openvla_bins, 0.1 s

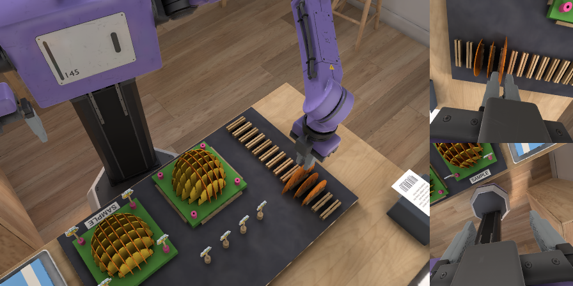R -377 1 666, 1 57 82, -90 37 -24, 94. L 216 42 847, 1 57 82, -64 -63 44, 12. Base. Camera 847, -1 -57 -82

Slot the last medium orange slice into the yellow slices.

128 128 128 128 128 128 255 128 129 130 128 128 128 32 128 128 128
